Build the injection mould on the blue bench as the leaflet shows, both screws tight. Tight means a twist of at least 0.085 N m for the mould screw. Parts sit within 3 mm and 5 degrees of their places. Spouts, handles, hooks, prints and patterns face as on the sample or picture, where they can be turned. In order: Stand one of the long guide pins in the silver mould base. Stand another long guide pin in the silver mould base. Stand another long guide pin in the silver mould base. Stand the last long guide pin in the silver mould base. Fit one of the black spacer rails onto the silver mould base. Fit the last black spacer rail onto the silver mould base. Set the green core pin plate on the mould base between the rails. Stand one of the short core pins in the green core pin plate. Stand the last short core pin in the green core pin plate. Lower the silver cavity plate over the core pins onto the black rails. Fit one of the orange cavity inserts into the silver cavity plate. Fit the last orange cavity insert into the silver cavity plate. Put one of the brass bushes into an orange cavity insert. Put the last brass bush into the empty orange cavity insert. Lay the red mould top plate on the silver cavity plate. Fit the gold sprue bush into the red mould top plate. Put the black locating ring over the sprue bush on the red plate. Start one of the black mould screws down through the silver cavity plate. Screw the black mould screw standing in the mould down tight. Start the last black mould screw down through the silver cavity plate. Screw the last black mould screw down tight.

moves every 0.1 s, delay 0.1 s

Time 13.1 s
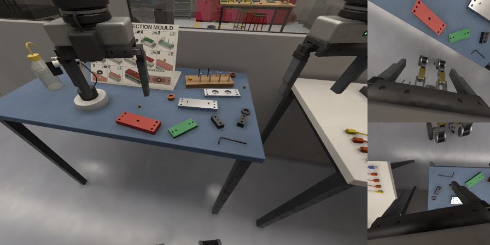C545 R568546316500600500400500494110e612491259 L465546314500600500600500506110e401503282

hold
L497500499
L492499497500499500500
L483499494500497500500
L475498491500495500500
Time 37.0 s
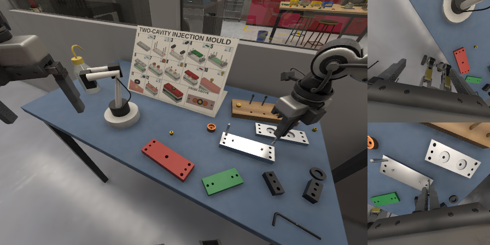C545 R570584318500600500595500531006e621519267 L432550303500600500597500526110e378513259

hold
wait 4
R500504499
R501509499
R501510499
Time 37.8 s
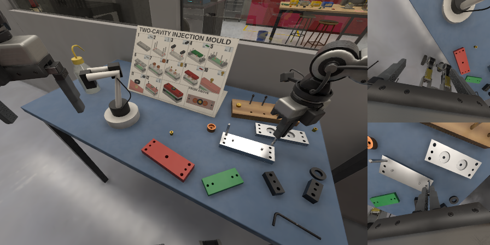C545 R570585318500600500595500531006e621519268 L432550303500600500597500526110e378513259

R500508500
R500508500
R500508500
R500509500e501508501
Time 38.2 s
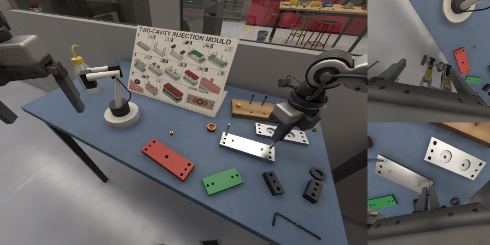C545 R571589318500600500595500531006e621520268 L432550303500600500597500526110e378513259

R500511500
R500513500
R500513500
R500513500
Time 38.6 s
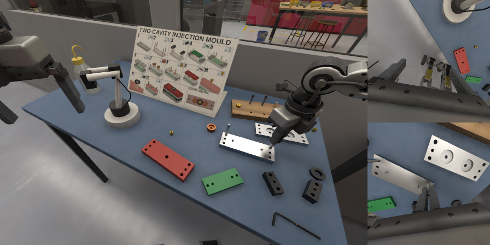C545 R571593318500600500595500531006e621523269 L432550303500600500597500525110e378513259

R501517500
R501520500
R501522499
R501520499
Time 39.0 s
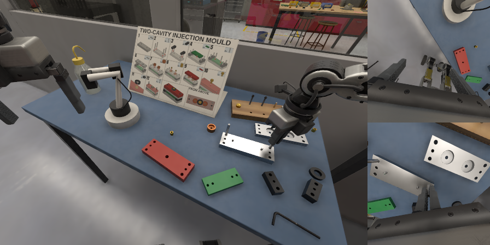C545 R571594319500600501595499531007e621523269 L432551303500600500597500526110e379513259

hold
hold
R501514498
R501508498
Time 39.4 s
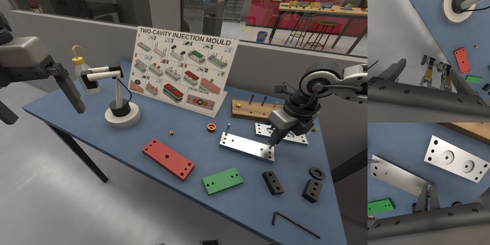C545 R571594319500600501595499531006e621523270 L433551303500600500597500526110e379513260

R501503498
R501498499
hold
R500497499
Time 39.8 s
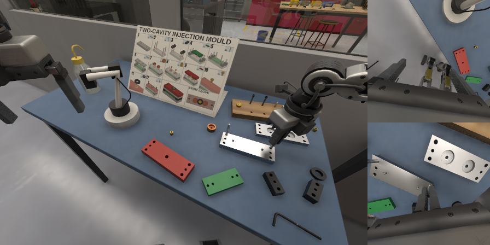C545 R571593318500600500595500531006e621523268 L432550303500600500597500526110e378513259

hold
hold
R500499500500500500512
R500500500
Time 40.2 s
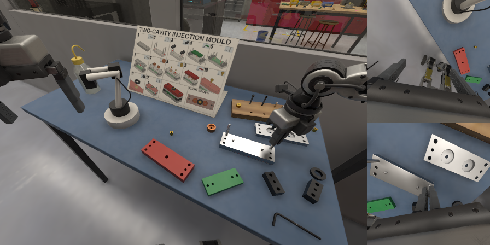C545 R571593317500600500595500531009e621523268 L432550303500600500597500526110e378513259

hold
hold
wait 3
R500494500
R500487500
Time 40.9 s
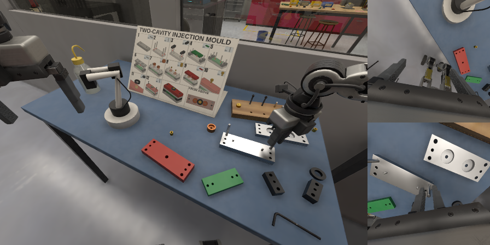C545 R571593317500600500595500531019e621523268 L432550303500600500597500526110e378513259

R500479500
R501475501
R504470506
R508468514500500500504e497487501
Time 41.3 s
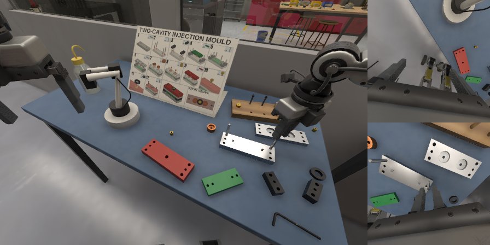C545 R571584318500600500595500531019e622522267 L432550303500600500597500526110e378513259

R516477527e494488507
R523488539500500500507
R527496544
R527497545
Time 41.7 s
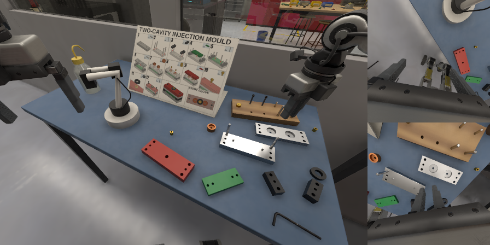C545 R579575331499600500595501531019e619518270 L432550303500600500597500526110e378513259

R527497545
R526498544
R522504537
R518511529
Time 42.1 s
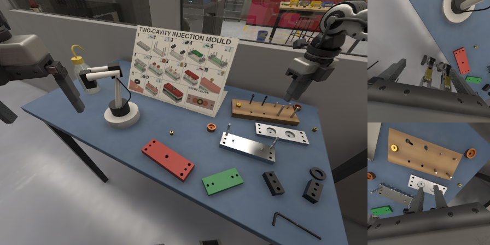C545 R590574349499600500595501531026e613517279 L432550303500600500597500526110e378513259

R511514517
R504513507
R501508501
R500503500
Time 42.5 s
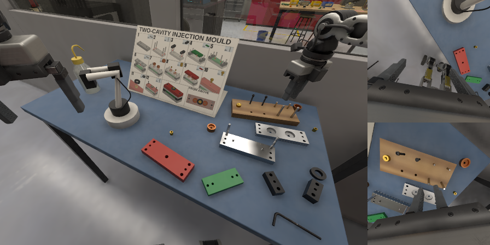C545 R594579355500600500595500531026e609519285 L432550303500600500597500526110e378513259

hold
hold
hold
R500506500499499499500
R500512500
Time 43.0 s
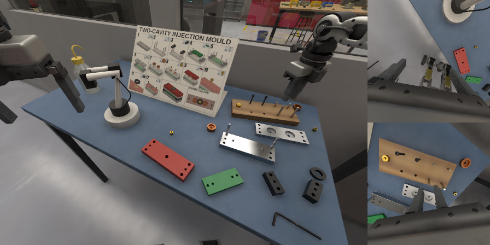C545 R594579355500600500595500531026e609519285 L432550303500600500597500526110e378513259

R500518500
R500519500
R500519500
R500517500e499502501
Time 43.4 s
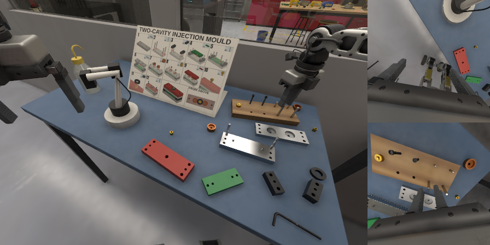C545 R594587355501600499595500532026e609521286 L432550303500600500597500526110e378513259

R500514500
R500509500
R500505500
R500502500
